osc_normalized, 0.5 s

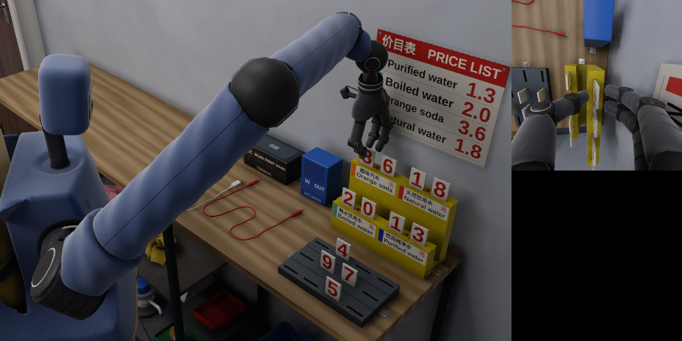R 815 71 1095, 11 7 -99, 83 54 13, 26, tips 0 -25 177, 15 23 178, -15 24 178. Base. Camera 289 -1149 1884, 15 82 -55, 98 -18 -1

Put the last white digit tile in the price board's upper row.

[-0.405, -0.276, 0.282, 0.006, -0.006, 0.000, 0.35, 0.000, -0.018, 0.000, 0.000, 0.022, 0.000, 0.000, 0.013, 0.000, 0.000, 0.000, 0.000]
